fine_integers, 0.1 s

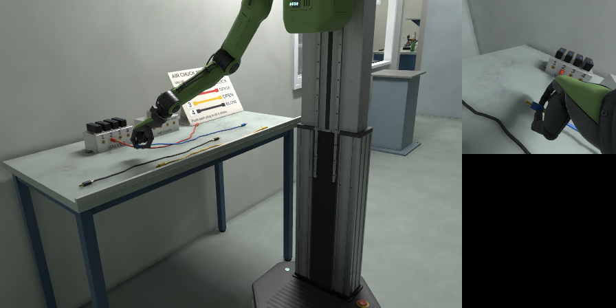R 395 -548 900, 32 5 -95, 18 -98 1, 4, tips 18 33 106, 18 59 107, 6 45 63, -10 43 56. Base. Camera 1181 664 1343, -69 -65 -32, -67 74 -4
39541,-54764,90028,-30684,-2892,-5045,369,1795,3333,10568,1832,5893,10704,625,4509,6284,-997,4328,5571,0,0,0

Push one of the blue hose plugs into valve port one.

39544,-54748,90019,-30680,-2895,-5040,95,1787,3450,10464,1871,5569,10542,627,4429,6328,-995,4340,5572,-4,0,-62
